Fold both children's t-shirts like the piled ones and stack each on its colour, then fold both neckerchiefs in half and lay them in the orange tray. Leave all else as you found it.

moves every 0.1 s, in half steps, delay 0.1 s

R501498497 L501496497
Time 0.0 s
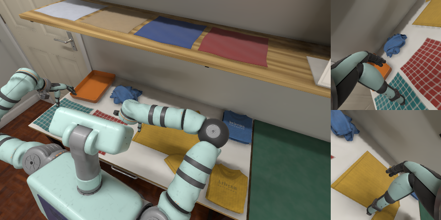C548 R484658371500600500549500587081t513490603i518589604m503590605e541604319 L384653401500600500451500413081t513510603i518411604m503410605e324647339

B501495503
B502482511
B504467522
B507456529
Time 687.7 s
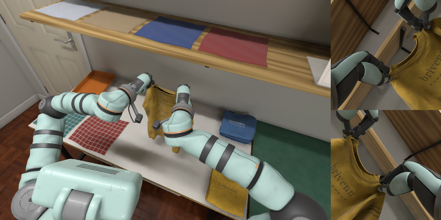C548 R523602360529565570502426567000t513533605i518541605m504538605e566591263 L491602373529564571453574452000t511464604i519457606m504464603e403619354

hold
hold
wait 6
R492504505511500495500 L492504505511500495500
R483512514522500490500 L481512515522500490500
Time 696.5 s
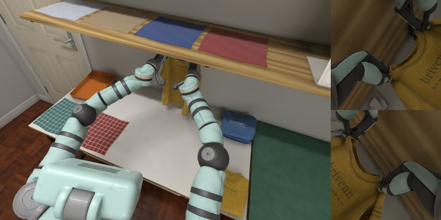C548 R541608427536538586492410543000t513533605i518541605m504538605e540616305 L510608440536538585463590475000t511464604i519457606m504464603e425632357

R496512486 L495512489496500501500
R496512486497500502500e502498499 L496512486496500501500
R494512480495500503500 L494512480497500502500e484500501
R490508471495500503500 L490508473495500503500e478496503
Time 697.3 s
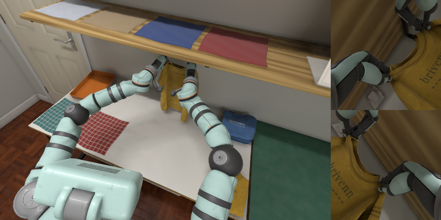C548 R538614419534545583494413549000t513533605i518541605m504538605e547611300 L507614431535545583461587469000t511464604i519457606m504464603e417633358

R490510471494500502500 L492510469494500502500
R493514471494500502500 L491512472492500503500
R492516469492500503500 L493514471492500503500
R494514468492500503500 L492516469494500502500
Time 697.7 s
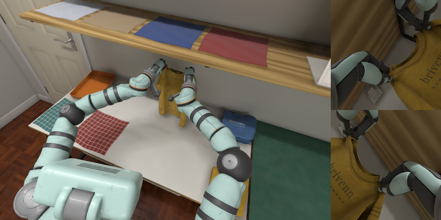C548 R536618412534549580496415553000t513533605i518541605m504538605e551608296 L505617425534549580459584465000t511464604i519457606m504464603e412633358

R493514471495500503500e508492490 L492516469495500503500
R491514472495500503500 L493514471495500503500
R493514471494500502500 L491514472492500503500
R492518469492500503500 L490518471492500503500e488500500
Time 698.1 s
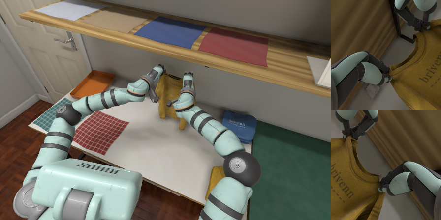C548 R534622406532553578497418557000t513533605i518541605m504538605e554605293 L503621419533554578458582461000t511464604i519457606m504464603e408634358

R490526466491500504500 L491524465491500504500
R491532461489502505500 L489532462489500505500
R489536457487500506500e510494489 L489536457487500506500
R489536457487500506500 L489536457487500506500
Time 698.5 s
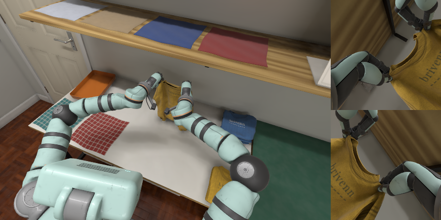C548 R532630397530561573500423564000t513533605i518542605m504538605e558604288 L500630410531561573455577454000t511464604i519457606m504464603e403635358

R487536458487500506500 L487538458487500506500
R490538459486500504500 L489538457487500506500
R488538460486500504500 L490538459487500506500
R488538460487500506500 L488536460487500506500
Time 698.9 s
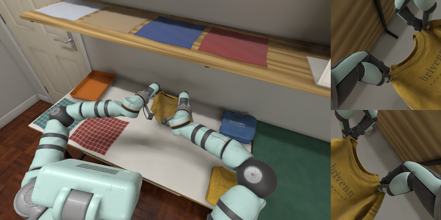C548 R529638389528568568502429570000t513533605i518542605m504538605e560604286 L498638402528568567452571448000t511464604i519457606m504464603e401637358

R489538457487500506500e506498494 L488536460487500506500e490504499
R489538457487500506500e503496493 L489538457487500506500e493502500
R489536457486502504500 L489538457487500506500
R488538460486502504500 L490538459486500504500
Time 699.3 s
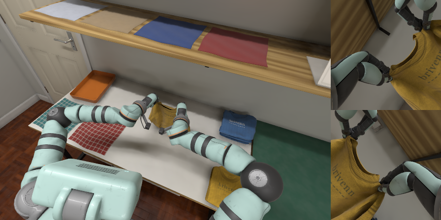C548 R527648380525575561506436577000t513533605i518542605m504538605e562603284 L495648393525575560449564442000t511464604i519457606m504464603e398638358

R488538460487500506500 L490536459486500504500
R488538460487500506500 L488536460487500506500
R488538460486500507500 L488538460486500507500
R488538463484500505500 L486538461486500507500
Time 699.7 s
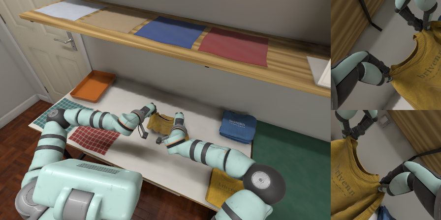C548 R524657371522582553508444583000t513533605i518542605m504538605e564604283 L493657384522582553447556436000t511464604i519457606m504464603e397641358

R488538463484500505500e498502504 L488538463486500507500
R486538464484500505500e498500504 L487538465486500507500i496528483
R486538464484500505500e499504506 L488538463484500505500
R488540463486500507500e502510506 L488538463484500505500
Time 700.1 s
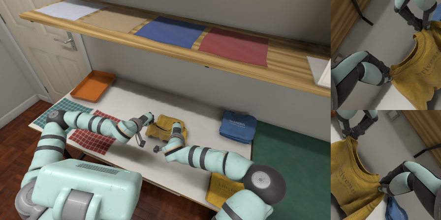C548 R521667363518588543510455589000t513533605i518542605m504538605e564604283 L490666376518588543445545430000t511464604i519457606m504464603e396643358

R488540463486500507500e502510506 L486540464486500507500
R489538464484500505500e500508507 L488540463484500508500
R487538465483500506500e498508508 L488538463484500508500
R486540464484500505500 L488538463486500507500
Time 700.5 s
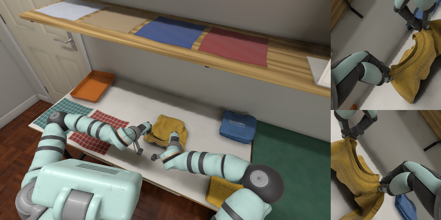C548 R518676355514593533512466593000t513533605i518542605m504538605e564606284 L487676368514594532443534425000t511464604i518457606m504464603e395645358

R488540463484500505500 L486538464484500505500
R488538463486500507500 L487538465484500505500
R486540464486500507500 L489538464486500507500
R486540464484500505500 L488538463486500507500
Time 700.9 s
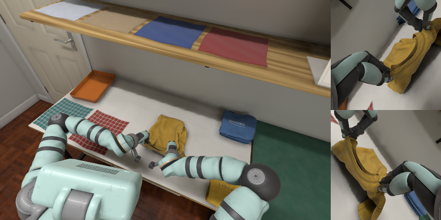C548 R515686347509597522514477596000t513533605i518542605m504538605e565608285 L484686360510597521442523422000t511464604i518458606m504464603e395648358

R489534469486500504500 L488534467487500506500
R490530473489500505500 L489530472489500505500
R488528474489500505500 L491528475489500505500
R491528475489500505500 L491528475489500505500e500508500
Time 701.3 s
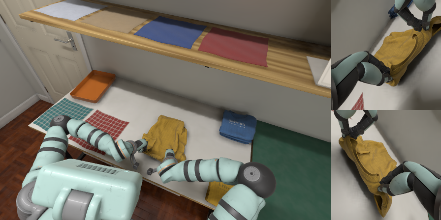C548 R513694340505599512514487598000t513533605i518542605m504538605e565612288 L481694353505599512441513420000t511464604i518458606m504464603e396651358

R491528475489500505500 L491528475489500505500
R491528475489500505500e495510510 L491528475489500505500
R491528475489500505500e493512512 L489528476489500505500
R489526476491500504500 L489526476491500504500
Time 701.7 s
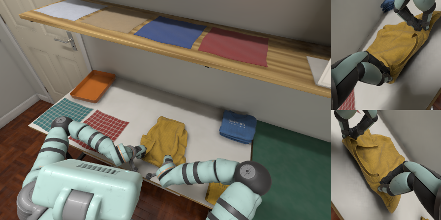C548 R511701335502600504515496599000t513534605i518542605m504538605e564614290 L479701348502600503441504420000t511464604i518458606m504464603e396653358

R492516484494500502500 L495516484
L498504494498500501500
hold
hold
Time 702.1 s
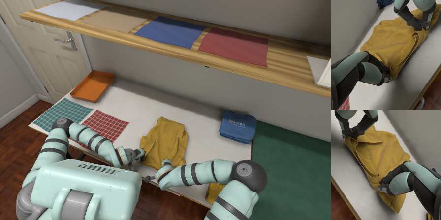C548 R509705332501600500515500599000t513534605i518542605m504538605e563616292 L478704345500600500441500420000t511464604i518458606m504464603e396656357

hold
hold
L501494497
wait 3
R497500492500498500500 L496502491500504500500
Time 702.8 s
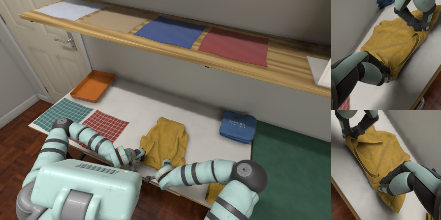C548 R509705332501600500515500599000t513534605i518542605m504538605e563616292 L478704345500600500441500420000t511464604i518458606m504464603e396655357

R495506484500496500500 L493506486500506500500
R495508482500494500500 L492506484500506500500
R494506483500494500500 L494506483500506500500
R494506483500494500500 L494506483500506500500
